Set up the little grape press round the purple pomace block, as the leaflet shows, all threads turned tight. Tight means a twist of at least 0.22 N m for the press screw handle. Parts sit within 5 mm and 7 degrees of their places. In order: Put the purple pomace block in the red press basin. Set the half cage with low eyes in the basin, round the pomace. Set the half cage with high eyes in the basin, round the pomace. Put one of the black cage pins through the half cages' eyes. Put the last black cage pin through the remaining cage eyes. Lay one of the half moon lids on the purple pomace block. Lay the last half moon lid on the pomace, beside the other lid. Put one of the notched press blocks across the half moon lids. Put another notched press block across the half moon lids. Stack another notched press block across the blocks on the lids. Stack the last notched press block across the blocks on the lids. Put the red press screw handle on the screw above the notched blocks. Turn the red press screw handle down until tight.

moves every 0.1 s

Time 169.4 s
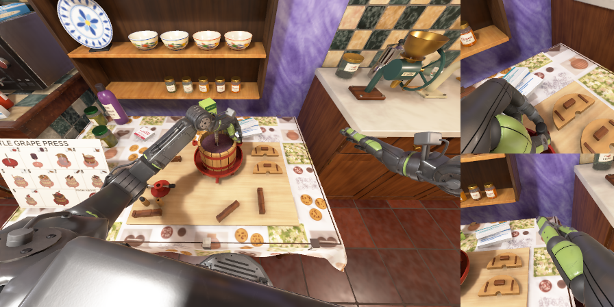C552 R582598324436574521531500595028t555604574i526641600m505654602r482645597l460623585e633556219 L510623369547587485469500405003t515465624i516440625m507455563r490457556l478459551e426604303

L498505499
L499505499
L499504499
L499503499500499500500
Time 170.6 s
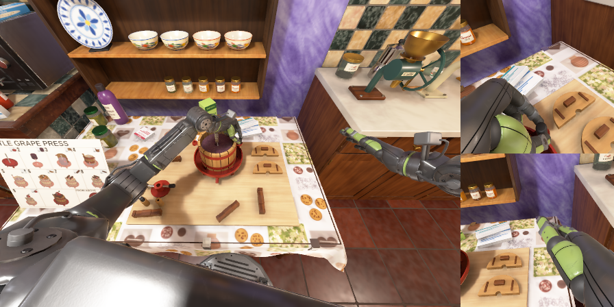C552 R582598324436574521531500595028t555604574i526641600m505654602r482645597l460623585e633556219 L510624369547587485469500405003t516465624i516440625m507455563r490457556l478459551e426605303

L498486500
L499486499
L499486499
L499486499
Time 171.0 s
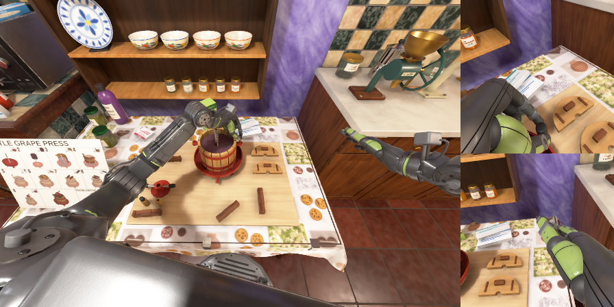C552 R582598324436574521531500595028t555604574i526641600m505654602r482645597l460623585e633556219 L510618369547587485470500405003t516465624i516440625m507455563r490457556l478459551e426603304

L499487500
L499488500
L499493499t501487496
hold
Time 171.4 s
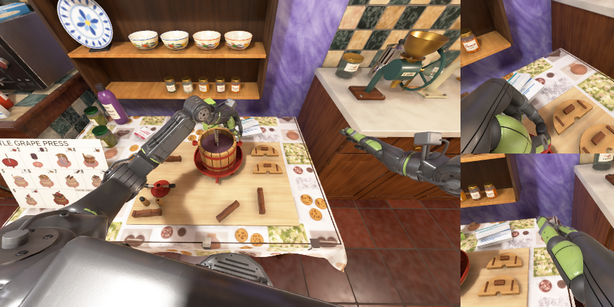C552 R582598324436574521531500595028t555604574i526641600m505654602r482645597l460623585e634556219 L510615369547587485470500405003t515466624i516440625m507455563r490457556l478459551e426602306

hold
hold
L499501499501500499500
L499503498502500499500
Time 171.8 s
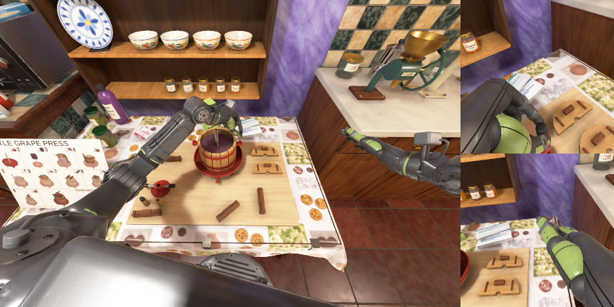C552 R582598324436574521531500595028t555604574i526641600m505654602r482645597l460623585e633556219 L510615369548587486470501405003t515466624i516440625m507455563r490457556l478459551e426602305

L499505498502500499500
L499505499
L499505500501500500500
L499505500
